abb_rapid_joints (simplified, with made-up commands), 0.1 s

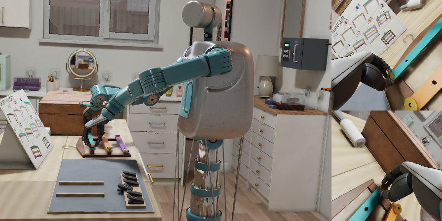R joints 46 8 -34 64 -10 -101 93, 564 -255 59, 0 -1 -100, 29 -96 1, 16, tips 15 33 123, 23 63 125, 6 65 125. L joints 79 19 -107 85 36 -58 85, 540 64 59, 1 1 -100, -100 8 -1, 14, tips 17 -33 124, 25 -63 125, 6 -60 125. Torso joints 410. Base. Camera 559 2048 530, -16 -97 -15, -99 16 5
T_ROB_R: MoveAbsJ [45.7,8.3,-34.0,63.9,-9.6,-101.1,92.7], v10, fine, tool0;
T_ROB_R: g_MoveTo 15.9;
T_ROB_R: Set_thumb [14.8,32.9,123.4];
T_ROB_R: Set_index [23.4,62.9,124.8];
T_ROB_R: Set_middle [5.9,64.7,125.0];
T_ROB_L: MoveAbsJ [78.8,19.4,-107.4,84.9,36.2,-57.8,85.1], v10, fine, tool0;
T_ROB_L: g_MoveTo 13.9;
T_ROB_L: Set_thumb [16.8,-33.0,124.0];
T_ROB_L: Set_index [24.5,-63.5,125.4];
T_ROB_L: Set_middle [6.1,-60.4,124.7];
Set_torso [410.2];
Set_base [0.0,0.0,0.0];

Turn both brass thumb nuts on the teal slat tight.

T_ROB_R: MoveAbsJ [45.7,8.2,-34.0,63.9,-9.5,-101.1,92.8], v20, fine, tool0;
T_ROB_R: g_MoveTo 1.2;
T_ROB_R: Set_thumb [16.0,47.2,118.6];
T_ROB_R: Set_index [22.4,56.0,122.8];
T_ROB_R: Set_middle [5.6,53.5,120.3];
T_ROB_L: MoveAbsJ [79.0,19.6,-107.5,84.9,36.5,-56.3,83.4], v30, fine, tool0;
T_ROB_L: g_MoveTo 0.5;
T_ROB_L: Set_thumb [11.7,-59.1,112.9];
T_ROB_L: Set_index [21.3,-46.4,119.3];
T_ROB_L: Set_middle [6.0,-48.9,119.3];
Set_base [0.0,-0.1,0.0];
